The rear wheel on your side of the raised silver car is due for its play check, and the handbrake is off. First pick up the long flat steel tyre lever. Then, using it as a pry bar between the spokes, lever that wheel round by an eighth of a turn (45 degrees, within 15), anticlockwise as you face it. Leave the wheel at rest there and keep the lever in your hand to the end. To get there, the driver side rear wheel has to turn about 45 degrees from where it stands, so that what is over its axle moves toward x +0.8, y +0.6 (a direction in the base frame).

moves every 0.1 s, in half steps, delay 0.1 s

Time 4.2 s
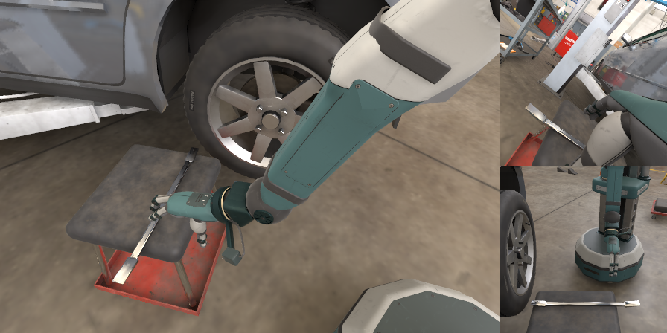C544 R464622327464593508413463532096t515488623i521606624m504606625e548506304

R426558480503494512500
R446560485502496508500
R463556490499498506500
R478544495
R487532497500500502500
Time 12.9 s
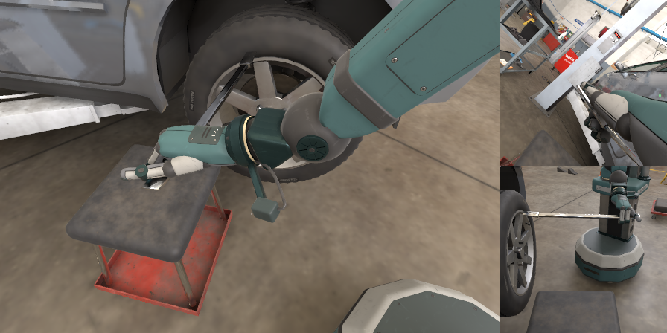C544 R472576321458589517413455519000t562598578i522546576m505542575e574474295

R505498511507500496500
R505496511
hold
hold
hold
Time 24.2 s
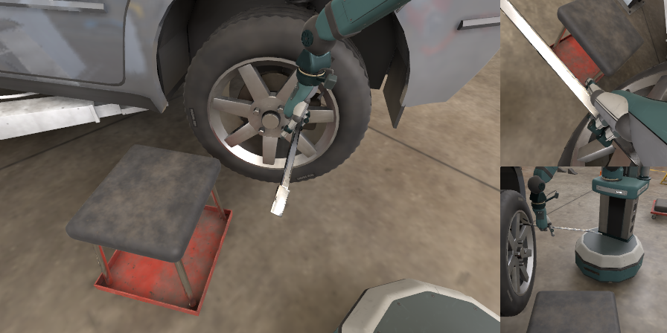C544 R543606395557582496419557513000t560603570i523546560m505543559e580496338

R464476520
R464480520508484507500
R463484518505484505500
R465488516505484505500
R465492516
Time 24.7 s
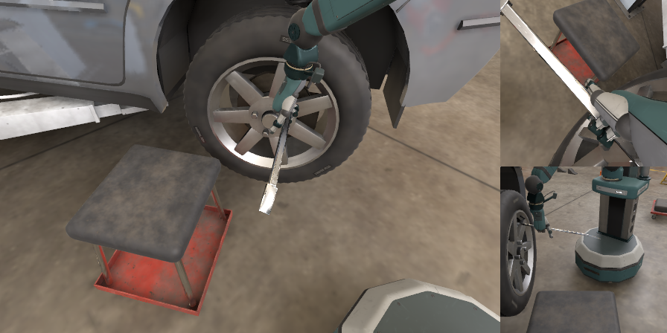C544 R536604398557582499418556511000t559603570i523545559m505542557e577499339

R465494516503484503500
R465494516
R465494516
R462492515
R462494515
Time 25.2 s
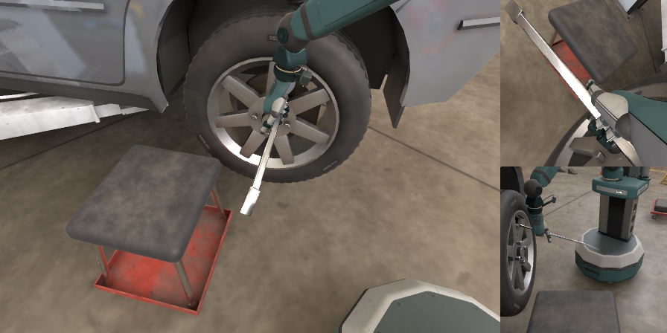C544 R530607400556583500417555511000t557604570i523545559m506541557e574504340

R464492514500484502500
R469492515
R476488512
hold
hold
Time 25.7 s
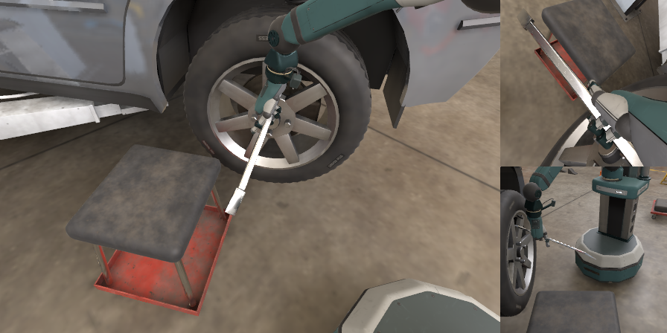C544 R525608402555584502417554511000t555605570i523545559m506540557e571509341

R489486507
hold
hold
R493488504498490498500
R496492501496494499500
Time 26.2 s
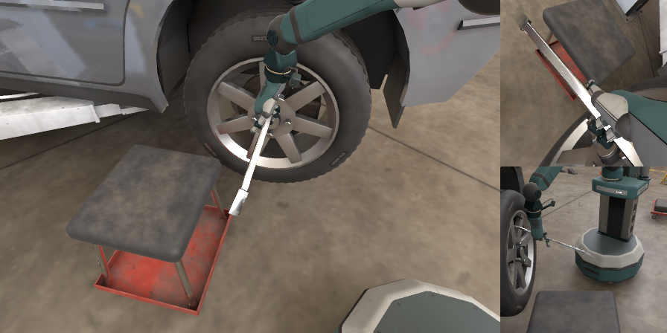C544 R525608402555584502417554510000t556605570i523545559m506541556e571509341

R500498498496500499500
R503502495496504501500
R507506494496506501500
R508510492496508501500
R510514488496510501500
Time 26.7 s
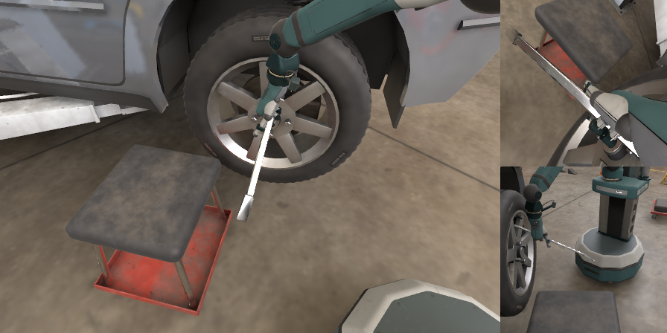C544 R526610401554584496418554518000t560601575i523546558m506543552e571509341

R508516480496512501500
R505516466497512503500
R500518453498512502500
R496518444498510502500
R490518439498508502500
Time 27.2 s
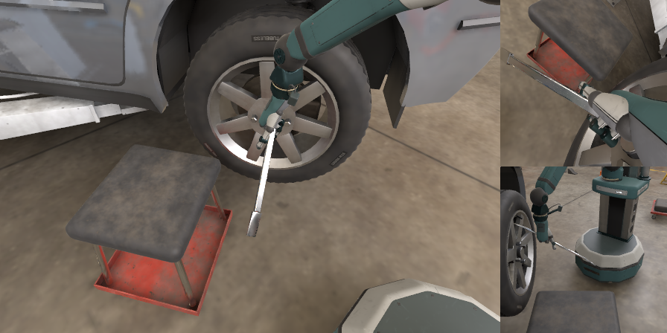C544 R528616393553584488420554527000t564596579i523547557m506543551e572506340

R485516434499506504500
R483514432499506504500
R483512432499504504500
R484512438
R487508452498502502500
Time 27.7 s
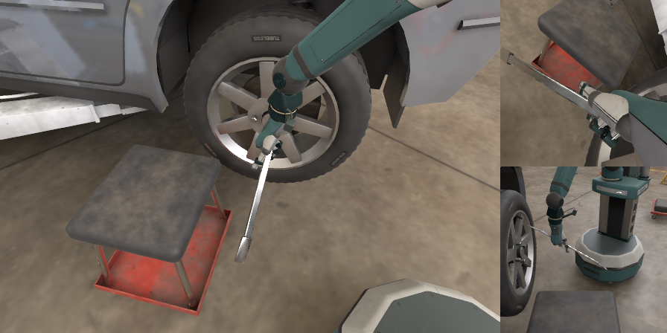C544 R525621376550585486421552531000t564596579i523547557m506543551e569501333

R489504468498502502500
R492500481
hold
hold
hold
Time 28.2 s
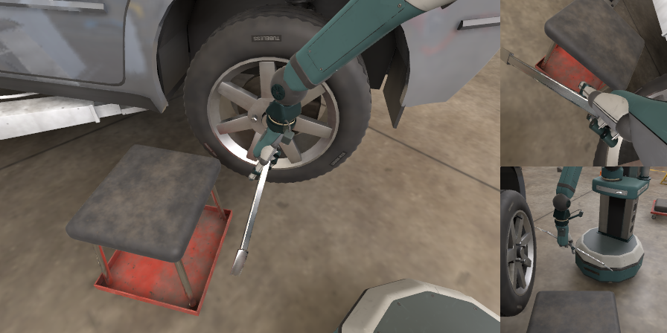C544 R523622371550586485421552532000t564596579i523547557m506543551e567500330

R497496497498500502500
hold
hold
hold
hold
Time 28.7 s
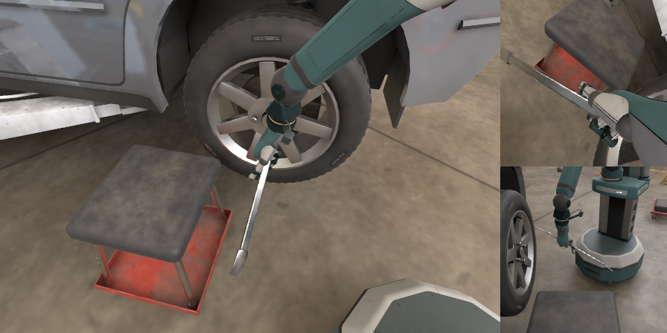C544 R523622371550586485421552532000t564596579i523547557m506543551e567499330

hold
hold
hold
hold
hold
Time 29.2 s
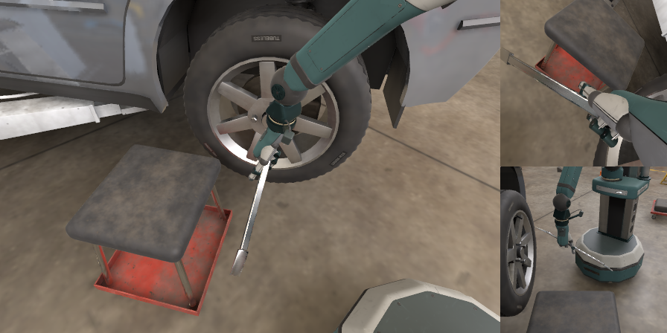C544 R523622371550586485421552532000t564596579i523547557m506543551e567499330

done
